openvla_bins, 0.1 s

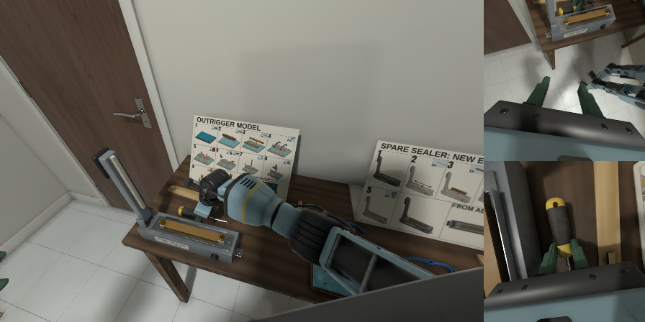R -155 200 721, -37 64 67, 22 -64 73, 26. L -436 194 341, 33 44 83, 71 47 -53, 55. Base. Head -10 41. Camera 642, 0 -76 -66

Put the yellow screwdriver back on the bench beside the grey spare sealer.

128 128 128 128 128 128 93 128 128 128 128 128 128 127 128 128 128 128 128
